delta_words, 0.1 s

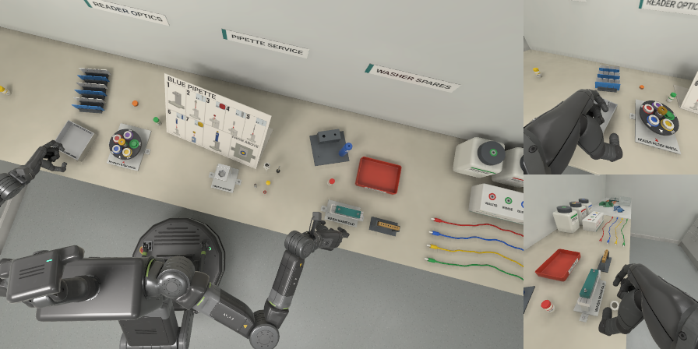R 258 1200 37, 18 86 47, 93 0 -37, 28, tips 16 17 107, 16 77 108, 6 43 74, -10 40 66, -22 39 59. L -743 1215 294, 63 76 16, 27 -1 -96, 28, tips 16 -17 107, 16 -77 108, 6 -43 74, -10 -40 66, -21 -39 60. Base. Camera 1357, 0 98 18, 100 0 0

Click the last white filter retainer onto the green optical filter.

R right 19 down 13 near 15 cw 1t500500500i499500500m500500500r500500500l500500500 L right 0 open 1t501501500i500500500m500500500r500500500l500500500
